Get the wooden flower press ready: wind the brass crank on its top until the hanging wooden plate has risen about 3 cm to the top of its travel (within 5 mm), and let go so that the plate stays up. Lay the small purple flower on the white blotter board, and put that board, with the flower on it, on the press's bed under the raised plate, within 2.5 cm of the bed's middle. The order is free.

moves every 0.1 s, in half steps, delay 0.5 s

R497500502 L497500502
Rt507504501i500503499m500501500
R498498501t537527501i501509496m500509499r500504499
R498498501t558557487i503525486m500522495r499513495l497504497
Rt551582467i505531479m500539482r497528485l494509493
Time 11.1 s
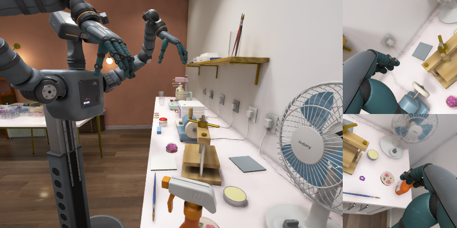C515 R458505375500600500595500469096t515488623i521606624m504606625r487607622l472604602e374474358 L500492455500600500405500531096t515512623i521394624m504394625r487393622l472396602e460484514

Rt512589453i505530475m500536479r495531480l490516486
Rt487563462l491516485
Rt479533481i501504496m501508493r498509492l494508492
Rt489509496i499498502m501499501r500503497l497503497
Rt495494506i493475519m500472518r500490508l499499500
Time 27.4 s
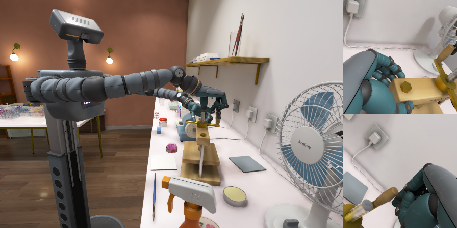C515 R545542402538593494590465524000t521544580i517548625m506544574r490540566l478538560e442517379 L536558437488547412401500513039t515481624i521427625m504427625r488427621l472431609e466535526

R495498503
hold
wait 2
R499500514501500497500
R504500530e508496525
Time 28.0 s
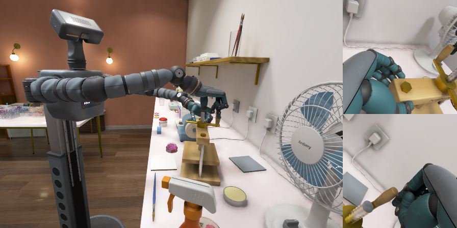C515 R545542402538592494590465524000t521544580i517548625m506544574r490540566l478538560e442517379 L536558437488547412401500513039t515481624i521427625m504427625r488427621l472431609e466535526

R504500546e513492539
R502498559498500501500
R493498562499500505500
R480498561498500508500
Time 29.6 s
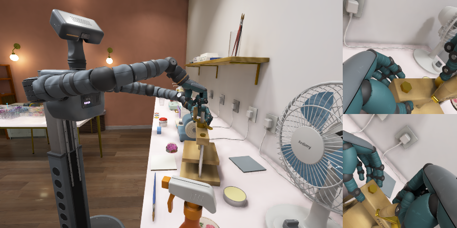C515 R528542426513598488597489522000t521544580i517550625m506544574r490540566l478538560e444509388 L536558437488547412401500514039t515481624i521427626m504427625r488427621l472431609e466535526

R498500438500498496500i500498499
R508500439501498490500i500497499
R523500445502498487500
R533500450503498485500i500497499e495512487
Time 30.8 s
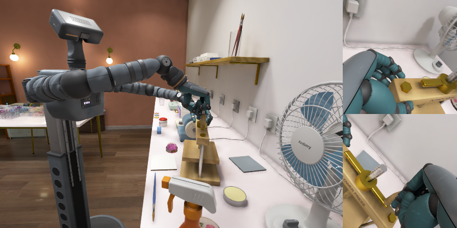C515 R528542396521597490596482523000t521544580i518544623m506544574r490540566l478538560e435513367 L536558437488547412401500513039t515481624i521427626m504427625r488427621l472431609e466535526

R522500557i499504501
R511500561i499504501
R497498562499500503500
R485498560498500508500i499504501
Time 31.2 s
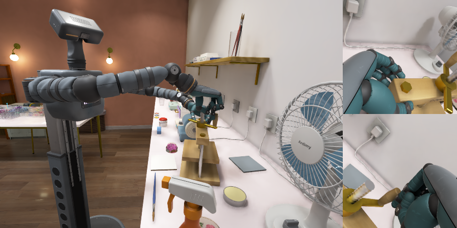C515 R541542398535594494592468524000t521544580i518545624m506544574r490540566l478538560e439516374 L536558437488547412401500513039t515481624i521427626m505427625r488427621l472431609e466535526

R471498557497502511500i499505501
R461498551497502515500e501480521
R451498538497502518500i500497499
R443498529496504521500
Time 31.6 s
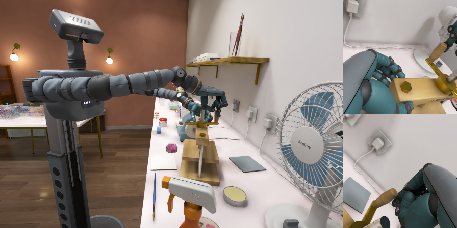C515 R547542412538592494590464524000t521544580i517549625m506544574r490540566l478538560e445516387 L536558437488547412401500514039t515481624i521427626m505427625r488427621l472431609e466535526

R439498515496504521500i501494498
R438498502496502521500i501495498
R439500487495502519500i501495498
R442498476496502516500i501495499
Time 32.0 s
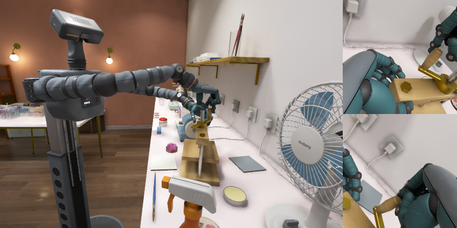C515 R541542423528596492594474524000t521544580i516554626m506544574r490540566l478538560e445512391 L536558437488547412401500514039t515481624i521427626m505427625r488427621l472431609e466535526

R451498464499502514500i501495498 Lt501478495i499511498
R458498453500502512500i501494498
R467500445i500496498
R479500441e479500457
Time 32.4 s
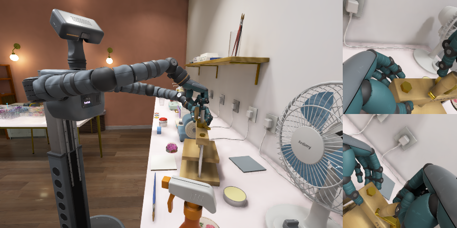C515 R528542426513598488597490522000t521544580i517550624m506544574r490540566l478538560e443509387 L536558437488547412401500514039t515481624i521427626m505427625r488427621l472431609e466535526

R493500437499500498500i500497499
R506498439500498493500
R513500448501498490500i500497499
R518500459501500490500i501496498 Lt501479495m500506498r500502500
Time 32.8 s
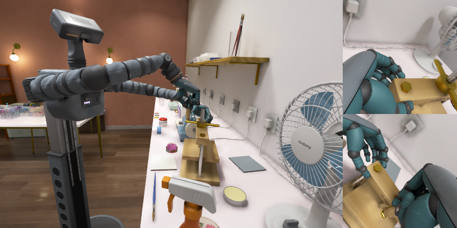C515 R518542418504599487598499521000t521544580i518546623m506544574r490540566l478538560e440509376 L536558437488547412401500514039t515481624i521427626m505427625r488427621l472431609e466535526

R519500473502500492500
R515500482502498492500
R507500491
Ri500501501
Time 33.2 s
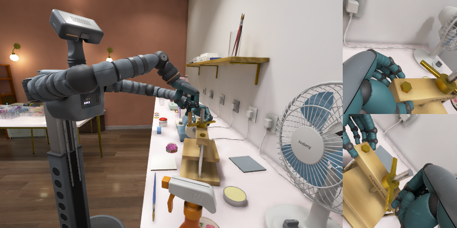C515 R518542404507599487598496521000t521544580i518542622m506544574r490540566l478538560e435510368 L536558437488547412401500514039t515481624i521427626m505427625r488427621l472431609e466535526

hold
Ri499501501
hold
hold
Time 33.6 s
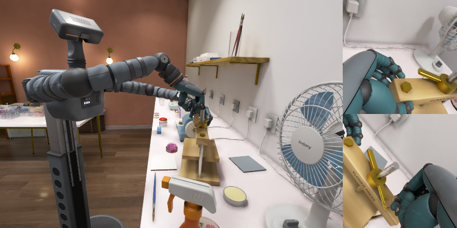C515 R522542399513598488597489522000t521544580i519538620m506544574r490540566l478538560e435512367 L536558437488547412401500513039t515481624i521427626m505427625r488427622l472431609e466535526

R498498501i500499499
R501498502
Ri499501500
Ri499504502
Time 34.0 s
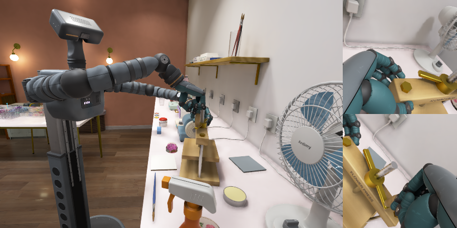C515 R522542399514598488597489522000t521544580i519540622m506544574r490540566l478538560e435512367 L536558437488547412401500514039t515481624i521427626m505427625r488427622l472431609e466535526

Ri499505502
hold
hold
Ri499502501
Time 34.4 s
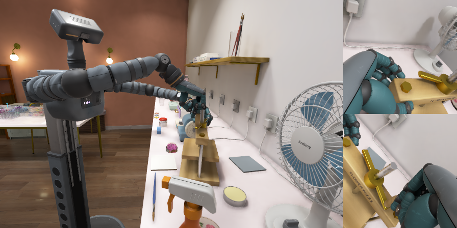C515 R523542399514598488597489522000t521544580i519539620m506544574r490540566l478538560e435512367 L536558437488547412401500514039t515481624i521427626m505427625r488426622l472431609e466535526

hold
Ri499500500
R495488503 Lt501488498i499506499m500504499
R492464507i500499499 Lt500499500i500501500m500501500r500501500
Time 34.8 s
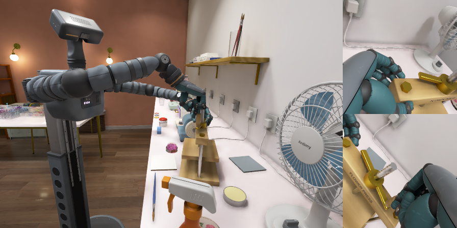C515 R523542399514598488597489522000t521544580i518542622m506544574r490540566l478538560e435512367 L536558437488547412401500514039t515481624i521427626m505427625r488426622l472431609e466535526

R481442511i499503501 Lt500501500i500499500m500499500r500499500l500499500
R457432514i499505502 Lt500501500i500498500m500498500r500498500l500498500
R442436511 L496492509t499501500i500497500m500497500r500497500l500497500
R444456508e477474481 L496480525t499501500i500497500m500497500r500496500l500496500
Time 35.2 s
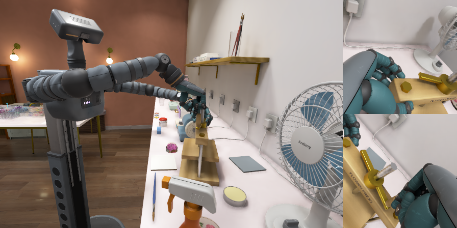C515 R522541399514598488597489522000t521544580i518543622m506544574r490540566l478538560e435512367 L536558437488547412401500514039t515481624i521427626m505427625r488426622l472431609e466535526

R460476503i500501501 L495470542502500499500t500507500i500492500m500492500r500492500l501491500
R479490501 L491464556504504500500t500510500i500488500m500488500r500488500l501485500
L483462554510508497500m500490500
L472472535519512493500l500493500
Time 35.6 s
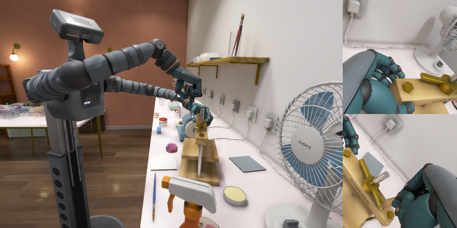C515 R515527402514598488597489522000t521544580i517547624m506544574r490540566l478538560e432505366 L536558439488547412401500513044t516484624i521425626m505425625r488425622l472429609e465535527

L464480517526516489500
L459484510528516488500l500499500
L457484509529516490500m499500500l500498500
L457484509527516491500
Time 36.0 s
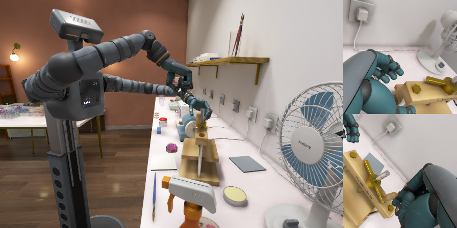C515 R510524403514598488597489522000t521544580i517548625m506544574r490540566l478538560e430502364 L535551450487550415401501516063t515492625i521414626m505414626r488414622l473414609e461532533

L458486511527516491500
L458486511529518490500
L457486509529518490500
L454486509527516491500
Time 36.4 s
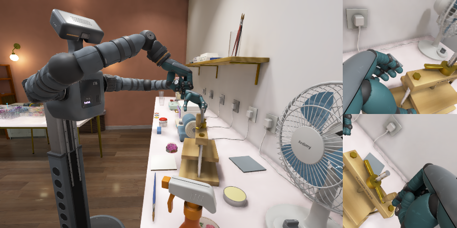C515 R510524403514598488597489522000t521544580i517548625m506544574r490540566l478538560e430503364 L527548454482568429404504528067t515494624i521413626m504412625r488412622l473412609e459527537

L455486510527516491500
L458486511527516491500
L463488508524514490500
L471492506518512492500
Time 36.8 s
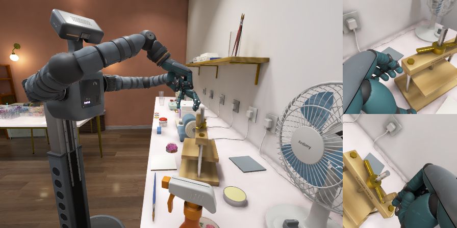C515 R510524403514598488597489522000t521544580i517548625m506544574r490540566l478538560e430503364 L519546458480581445408504539067t515494624i521413626m504412625r488412622l473411609e458524539

L480494502511508496500
hold
hold
hold
